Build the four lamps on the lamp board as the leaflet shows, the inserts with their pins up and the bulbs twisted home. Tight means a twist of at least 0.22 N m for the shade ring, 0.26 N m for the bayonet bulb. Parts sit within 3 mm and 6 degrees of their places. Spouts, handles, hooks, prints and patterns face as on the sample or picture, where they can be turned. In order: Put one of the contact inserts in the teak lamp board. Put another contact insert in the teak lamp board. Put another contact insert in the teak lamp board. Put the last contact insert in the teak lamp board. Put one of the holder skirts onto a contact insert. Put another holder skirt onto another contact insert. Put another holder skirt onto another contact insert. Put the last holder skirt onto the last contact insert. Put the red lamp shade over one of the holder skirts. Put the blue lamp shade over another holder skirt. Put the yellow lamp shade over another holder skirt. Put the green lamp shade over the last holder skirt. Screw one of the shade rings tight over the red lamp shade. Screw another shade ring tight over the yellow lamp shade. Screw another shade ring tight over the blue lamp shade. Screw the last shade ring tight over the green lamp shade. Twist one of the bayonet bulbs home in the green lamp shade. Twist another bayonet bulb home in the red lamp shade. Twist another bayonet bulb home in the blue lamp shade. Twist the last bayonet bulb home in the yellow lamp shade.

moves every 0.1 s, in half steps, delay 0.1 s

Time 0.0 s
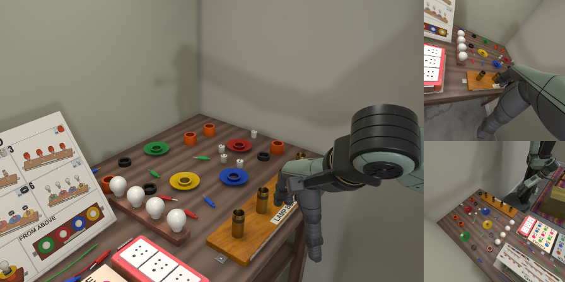C529 R537606366500600500481500598115t519487648i527625649m505626650r484626645e628577340

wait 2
Ri501500500m501500500r500488501
Ri502500500m502500500r500451492
Ri503500500m502500500r502431465
Rm502500500r503443438
Rr504475447
hold
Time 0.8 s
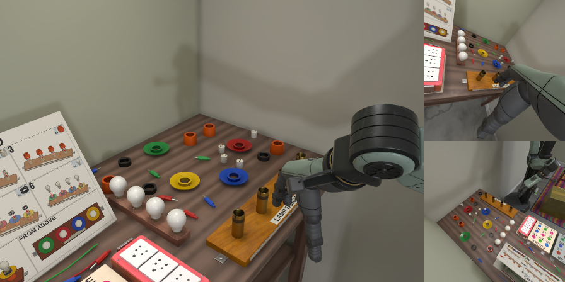C529 R537606366500600500481500598115t519487647i530625649m508626650r487549595e628577340

Rr500500492
hold
R502500504 B500500502
R503500508500502500500 B500500506
R503500508 B500500510
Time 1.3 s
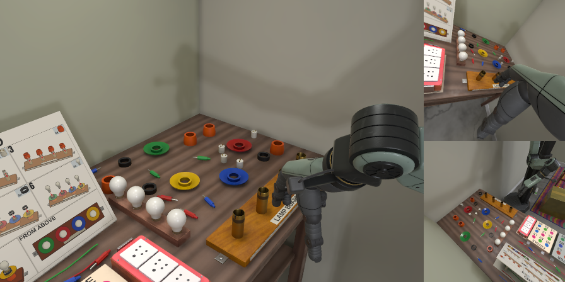C529 R537606366500600500480500598115t519487647i530625649m508626650r487548580e628577340

R501500506 B500500511
R501500506 B500500509
R503500508500502500500
R506500515500504500500 B500500502
R506500519500504500500 B500500502
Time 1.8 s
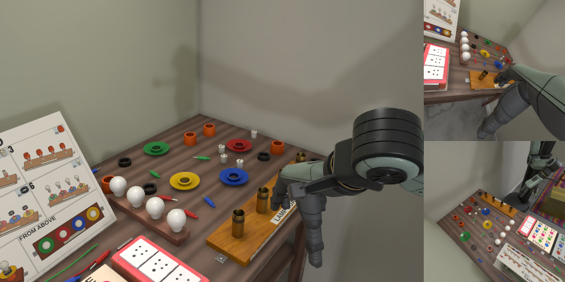C529 R536606364500600500479500598115t519487647i530625649m508626650r487548580e628577339

R504498515 B500500503
R503498508500502500500 B500500505
R503500508 B500500507
R503500508500502500500 B500500508
R505500513500502500500 B500500509
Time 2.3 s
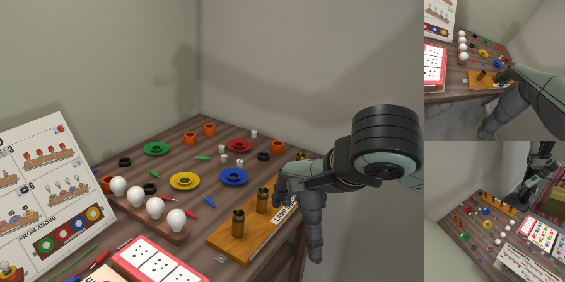C529 R536606365500600500479500598115t519487647i530625649m508626650r487548580e628577339

R506500517500504500500 B500500511
R506500519500504500500 B500500512
R506500519500504500500 B500500513
R508500523500504500500 B500500514
R507500527500506500500 B500500515
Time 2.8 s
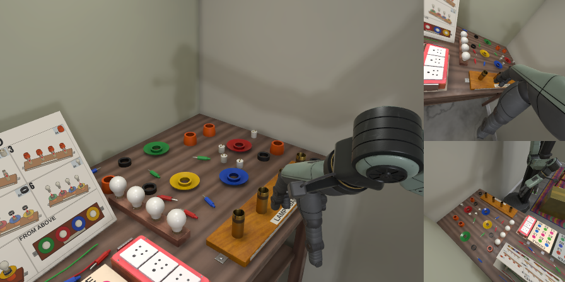C529 R536606363500600500479500598115t519487647i530625649m508626650r487548580e628577338

R507500527500506500500 B500500515
R509500529502506500500 B500500516
R511500531502506500500 B500500517
R509500531500506500500 B500500517
R509500531500506500500 B500500517
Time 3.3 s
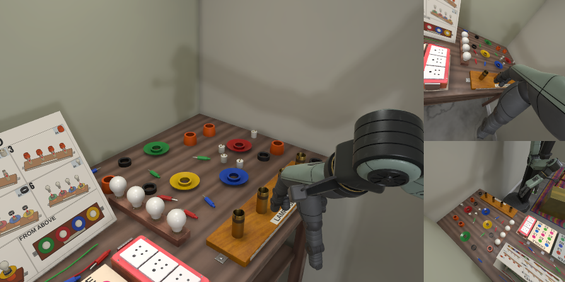C529 R536606362500600500478500598115t519487647i530625649m508626650r487548580e628578338

R510498533500506500500 B500500517
R510498535500506500500 B500500517
R510500535500508500500 B500500517
R510500533500508500500 B500500517
R510500533500506500500 B500500516
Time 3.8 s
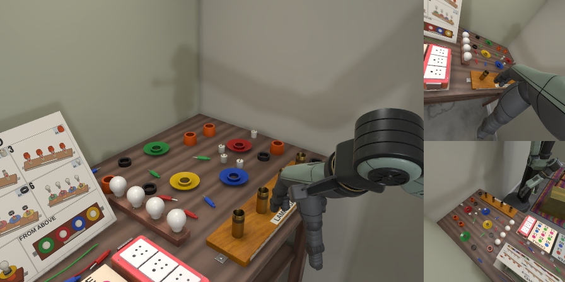C529 R536606362500600500478500598115t519487647i530625649m508626650r487548580e627578337

R510500533502506500500 B500500516
R510500533502506500500 B500500515
R509500531500506498500 B500500514
R509500529500506498500 B500500513
R509500529500506500500 B500500513
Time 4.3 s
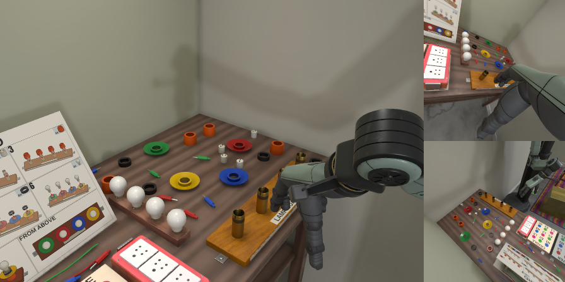C529 R536606362500600500478500598115t519487647i530625649m508626650r487548580e627579337

R509500527500506500500 B500500512
R507500525500504500500 B500500510
R506500523500504500500 B500500508
R506500521500504500500 B500500507
R506500519502504500500 B500500506
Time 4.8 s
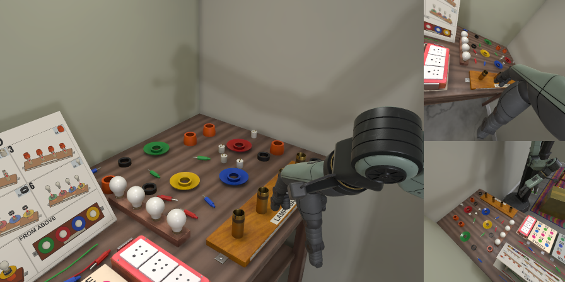C529 R536606364500600500479500598115t519487647i530625649m508626650r487548580e627579338

R504500515 B500500505
R503498510500502500500 B500500503
R503498508 B500500502
R503500508500502500500
R501500506
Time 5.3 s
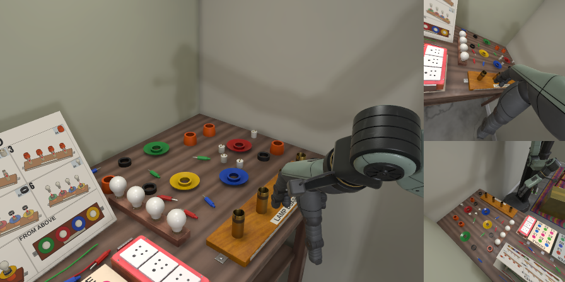C529 R537606365500600500479500598115t519487647i530625649m508626650r487548580e627579338

R502500504500502500500
hold
hold
hold
hold
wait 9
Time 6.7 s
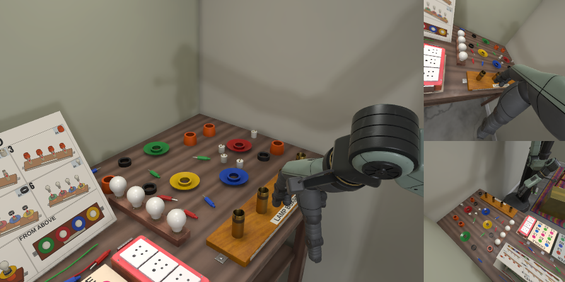C529 R537606366500600500481500598115t519487647i530625649m508626650r487548580e627579338

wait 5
R502500502484500502500t500503501i500494501m500497500
R501500506469500507500t500507501i500491501m500493500
R501500510465500508500t500509501i500489500m500490500
R503502508465500506500t500510500i500496500m500490500
R501500506471500505500t500504500i500497500m500495500
